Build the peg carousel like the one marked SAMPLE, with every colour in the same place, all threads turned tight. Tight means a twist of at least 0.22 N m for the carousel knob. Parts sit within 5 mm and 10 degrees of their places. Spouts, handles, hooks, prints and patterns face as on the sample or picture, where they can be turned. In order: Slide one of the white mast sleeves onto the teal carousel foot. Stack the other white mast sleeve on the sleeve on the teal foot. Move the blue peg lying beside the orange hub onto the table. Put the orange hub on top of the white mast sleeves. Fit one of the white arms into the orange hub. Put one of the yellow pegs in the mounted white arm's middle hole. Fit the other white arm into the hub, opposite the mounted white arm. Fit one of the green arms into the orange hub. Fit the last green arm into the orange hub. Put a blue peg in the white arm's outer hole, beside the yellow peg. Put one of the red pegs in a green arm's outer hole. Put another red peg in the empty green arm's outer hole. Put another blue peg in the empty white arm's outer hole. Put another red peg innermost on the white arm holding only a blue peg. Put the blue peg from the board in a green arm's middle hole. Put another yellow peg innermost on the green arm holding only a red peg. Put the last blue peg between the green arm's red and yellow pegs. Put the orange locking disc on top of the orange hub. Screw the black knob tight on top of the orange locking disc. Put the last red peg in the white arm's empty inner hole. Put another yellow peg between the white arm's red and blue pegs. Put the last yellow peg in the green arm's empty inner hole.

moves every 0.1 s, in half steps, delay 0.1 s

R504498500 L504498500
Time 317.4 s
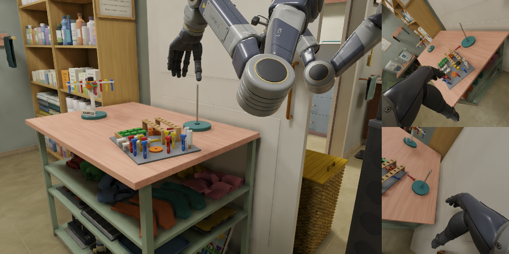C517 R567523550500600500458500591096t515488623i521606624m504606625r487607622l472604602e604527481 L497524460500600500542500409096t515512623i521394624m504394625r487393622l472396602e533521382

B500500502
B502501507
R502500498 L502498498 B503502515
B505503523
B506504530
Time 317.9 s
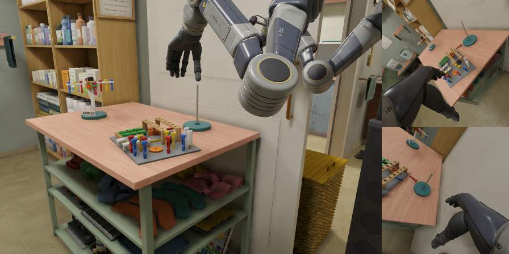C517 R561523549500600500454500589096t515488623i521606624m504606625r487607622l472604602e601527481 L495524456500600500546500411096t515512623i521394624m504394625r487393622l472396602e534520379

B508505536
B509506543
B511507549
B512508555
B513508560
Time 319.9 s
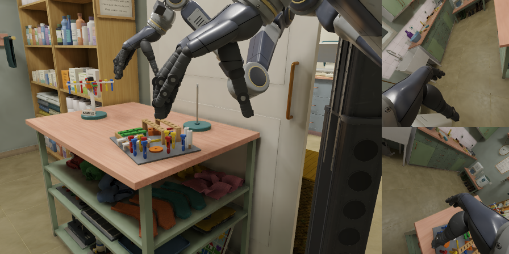C517 R458523445500600500400500504096t515488623i521606624m504606625r487607622l472604602e537527446 L507524342500600500600500496096t515512623i521394624m504394625r487393622l472396602e592520338

B513509563
B512508557
B511507552
B510506547
B509506540
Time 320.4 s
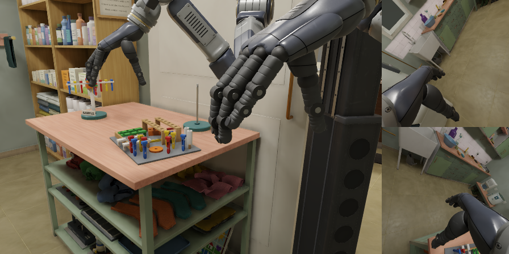C517 R453523414500600500402500482096t515488623i521606624m504606625r487607622l472604602e530527432 L523524323500600500598500518096t515512623i521394624m504394625r487393622l472396602e608520338

B507505533
B506504526
B504502519
B502501512
hold
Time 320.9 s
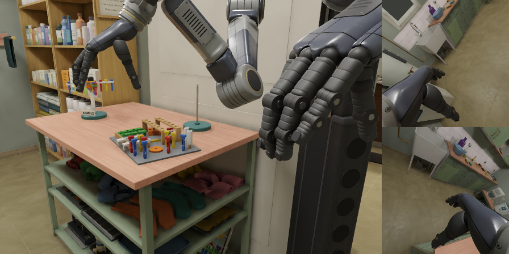C517 R454523400500600500404500473096t515488623i521606624m504606625r487607622l472604602e529527425 L531524317500600500596500527096t515512623i521394624m504394625r487393622l472396602e614520339

hold
hold
hold
hold
Re512492490
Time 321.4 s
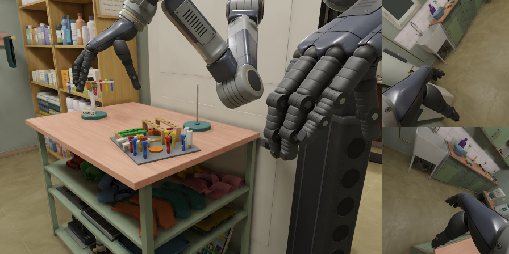C517 R454523400500600500404500473096t515488623i521606624m504606625r487607622l472604602e529527425 L531524317500600500596500527096t515512623i521394624m504394625r487393622l472396602e614520339

Re531476473
Re545462463
Re549454462
Re549446462
Re549440464
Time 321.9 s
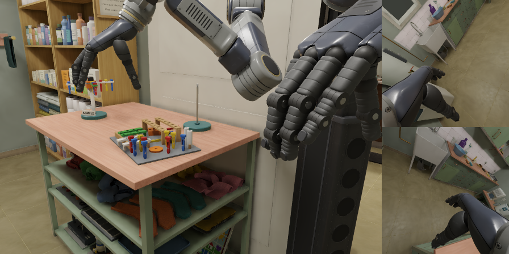C517 R454523400500600500404500473096t515488623i521606624m504606625r487607622l472604602e540517416 L531524317500600500596500527096t515512623i521394624m504394625r487393622l472396602e614520339

Re545436467
R500498504e541430469
Re539426473
Re535420477
Re531414481
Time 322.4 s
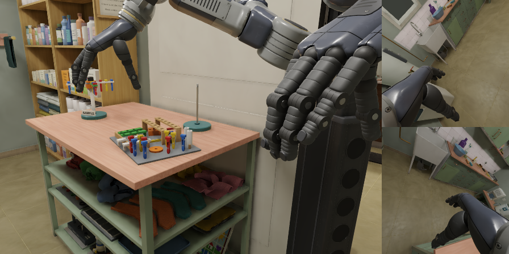C517 R454523400500600500404500473096t515488623i521606624m504606625r487607622l472604602e549501409 L531524317500600500596500527096t515512623i521394624m504394625r487393622l472396602e614520339

Re526410485
Re522412491
Re512416496
Re508444500
R502500502
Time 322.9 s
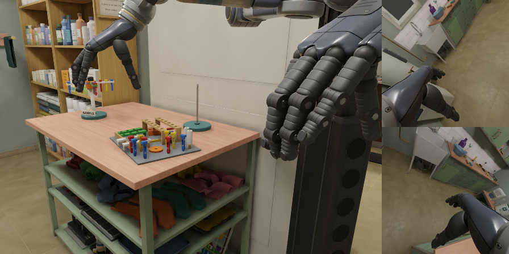C517 R454523401500600500404500473096t515488623i521606624m504606625r487607622l472604602e555475406 L531524317500600500596500527096t515512623i521394624m504394625r487393622l472396602e614520339

hold
hold
hold
R502498504
Ri499500500m500490500r500497501
Ri497500500m500466493r500476499l501488505
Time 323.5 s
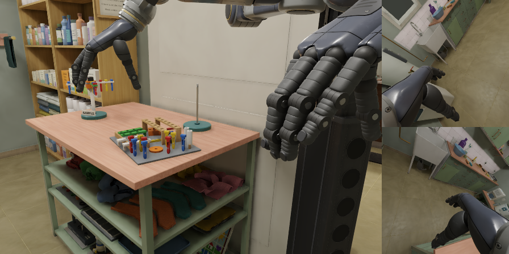C517 R454523401500600500404500473096t515488623i521606624m504604625r487606622l472604602e555475406 L531524317500600500596500527096t515512623i521394624m504394625r487393622l472396602e614520339

Ri495500500m501446471r501442481l505457504
Ri495500500m502453457r502442455l507438480
Rm501476463r503465451l505452456
Rl502481459
Rm501498493l500499478
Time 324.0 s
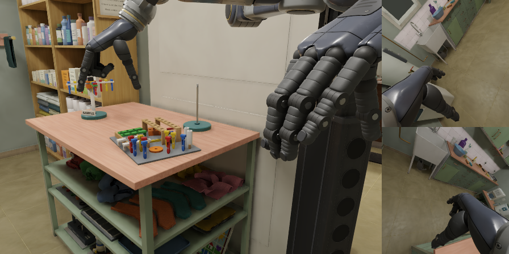C517 R454523401500600500404500473072t515488623i515605624m506544579r490539572l478537568e555475406 L531524317500600500596500527096t515512623i521394624m504394625r487393622l472396602e614520339

Rm501499495l500501493
Rr500501496l501501496
Rm500500498e500510498
Rr500500498e498528500
Rr500500499e494538500
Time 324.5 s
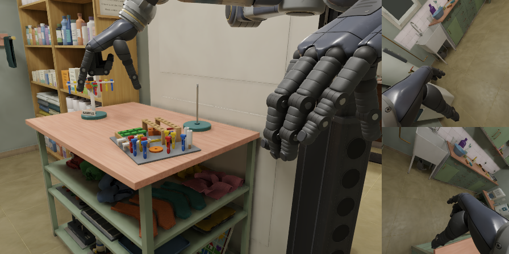C517 R454523400500600500404500473072t515488623i515605624m506543574r490540567l479539559e555478406 L531524317500600500596500527096t515512623i521394624m504394625r487393622l472396602e614520339

R502500506500502500500t500505502i500489502e498540502
R504504514498506500500t500512502i500483502
R509510528498512500500t500511501i500485501
R515518546496522502500t500511500i500489500e520532509
R520522561496530502500t500509500i500489500e524536511
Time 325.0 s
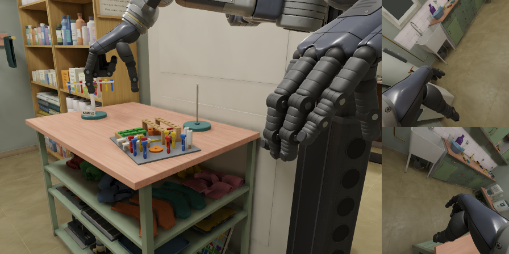C517 R455525404500600499402500480051t515499625i515588626m506543574r490540566l479539559e555484406 L531524317500600500596500527096t515512623i521394624m504394625r487393622l472396602e614520340

R520524569496534502500t500511500i500489500
R520526571494534502500t500511500i500489500
R520528569494536502500t500509500i500495500
R522528569496536500500t500509500i500494500
R522526569496536500500t500509500
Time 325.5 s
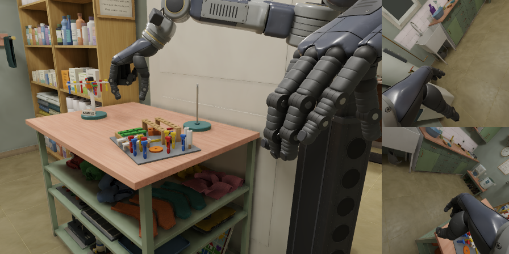C517 R461533424497600494401498516027t515516625i515573626m506543574r490540566l479539559e564494410 L531524317500600500596500527096t515512623i521394624m504394625r487393622l472396602e614520339

R520526569494536502500t500504499i501492499e520512511
R520526569496536502500t500500499i500498500
R522526569496536502500t500504499i500496499
R522528569494536500500t501517497i502485496m500500498r500500498l500500499
R520528569494536500500t500503500i500502500m500501500r500500499l500500501
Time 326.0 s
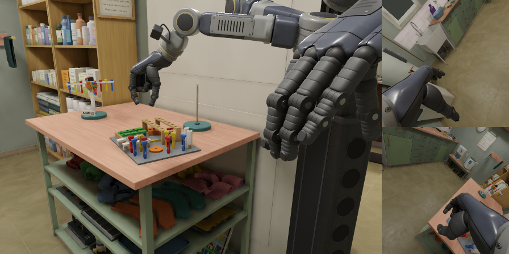C517 R466540441493599491411497546017t515523624i516566625m506543574r490540566l479539559e568497413 L531524317500600500596500527096t515512623i521394624m504394625r487393622l472396602e614520339

R520526569496538502500i499507501m500500501r500500501l500500501
R522526569496536502500m500500501r500500501
R522528571496536502500
R522530573496536502500e494506498
R522530573498536504500e490504498
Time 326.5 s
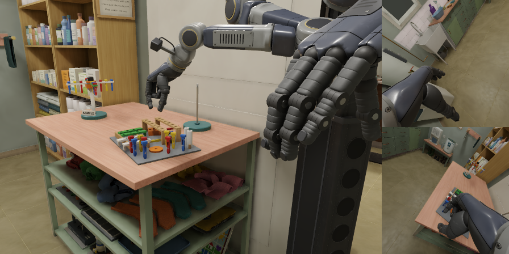C517 R472548461487599490435499576017t515524624i515569625m506544574r490540566l479539560e568501414 L531524317500600500596500527096t515512623i521394624m504394625r487393622l472396602e614520339

R522528571498536504500
R522528571498536504500
R522528571498538504500
R522528571498538504500
R522528569500536504500
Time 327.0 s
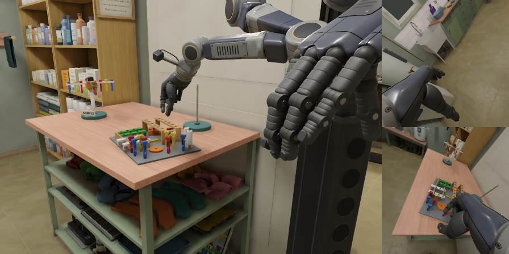C517 R478556480480598494466499594018t515524624i515569625m506544574r490540566l479539560e562504413 L531524317500600500596500527096t515512623i521394624m504394625r487393622l472396602e614520339

R520528569500536506500
R520528567500536506500
R522526567500536504500
R522526565500536504500
R520528565500536506500
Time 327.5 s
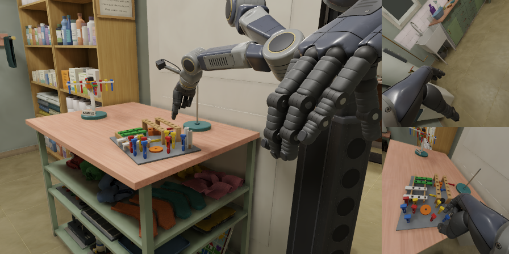C517 R484564499474597502500497600018t515524624i515569625m506544574r490540566l479539560e550509412 L531524317500600500596500527096t515512623i521394624m504394625r487393622l472396602e614520339

R520528565500536506500
R522526567500536504500
R520528567500536506500e441534520
R520528567500536506500e441536526
R522528567500536504500e439534530
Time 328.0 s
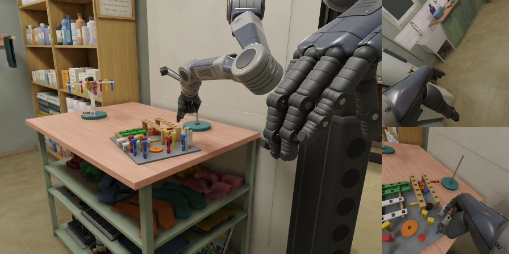C517 R489572517471595512534498594018t515524624i515569625m506544574r490540566l479539560e533518417 L531524317500600500596500527096t515512623i521394624m504394625r487393622l472396602e614521339

R520526565500534504500
R518522557500530504500
R513516542500522504500
R509510526500512502500
R504504514
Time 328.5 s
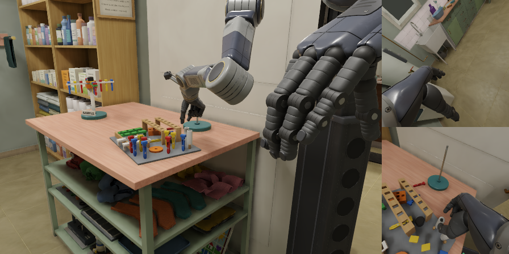C517 R493577530472594519555500584018t515524624i515569625m506544574r490540566l479539560e522524424 L531524317500600500596500527096t515512623i521394624m504394625r487393622l472396602e614520339

hold
hold
R502510498500500502500
R504520498
R504528500
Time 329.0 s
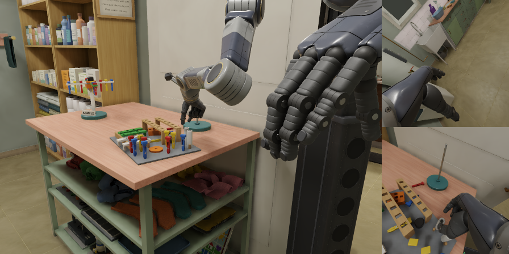C517 R494579530471594519555500583018t515524624i515569625m506544574r490540566l479539560e521525424 L531524317500600500596500527096t515512623i521394624m504394625r487393622l472396602e614520339

R502534500
R502532502500502500500
R502524502
hold
R502504502
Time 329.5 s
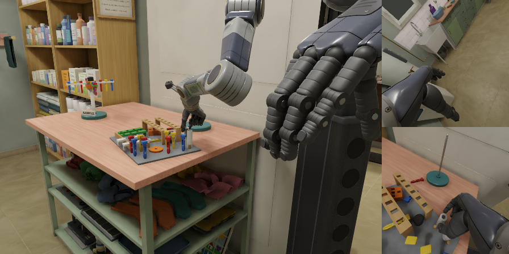C517 R494586530471594519556500583018t515524624i515569625m506544574r490540566l479539560e521525425 L531524317500600500596500527096t515512623i521394624m504394625r487393622l472396602e614520339

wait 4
R500500504
hold
R502500504
hold
hold
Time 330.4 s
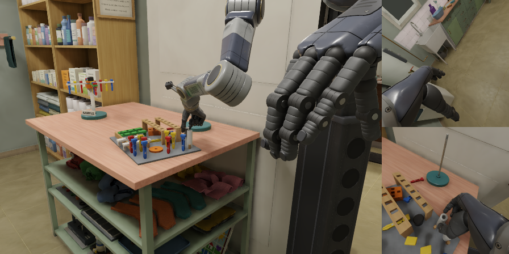C517 R494586530471594519556500583018t515524624i515569625m506544574r490540566l479539560e521525425 L531524317500600500596500527096t515512623i521394624m504394625r487393622l472396602e614520339

hold
Rt500507500i500493500
Rt500501500i500499500
Rt500506499i500494499m500500498r500501498l500500498
Rt500503500i500496500m499500500r500501500l500499500
Rt500502501i500497501l500500501
Rt500499501i500497501m500500501r500500501l500500501
